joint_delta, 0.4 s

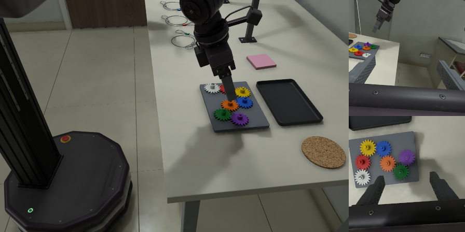R joints 102 34 -114 93 -59 -6 -41, 593 -140 135, 35 6 -93, 17 -99 0, 80. L joints 15 102 -66 110 27 70 -106, 344 278 209, 15 -99 -7, -98 -16 14, 110. Torso joints 675. Camera 506 -678 521, -5 73 -68, 100 8 1

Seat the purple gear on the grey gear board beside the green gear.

R521529511556473496524500 L500499501499499500500500
